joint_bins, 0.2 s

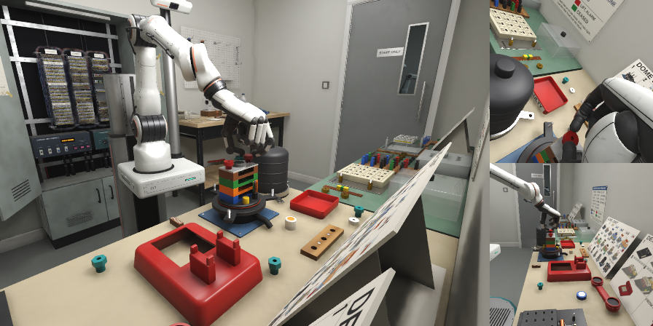R joints 2 0 114 25 48 -77, 589 90 169, 2 1 -100, 78 63 2, 8, tips 24 46 155, 25 87 157, 9 63 92, -14 60 82, -31 59 75. Torso joints 465. Base. Camera 1123 -361 361, -74 61 -29, 63 77 1

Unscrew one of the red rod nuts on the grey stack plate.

135 143 110 127 169 68 0 129 129 127 129 127 127 128 128 128 128 128 128 128 129 127 128 128 128 128
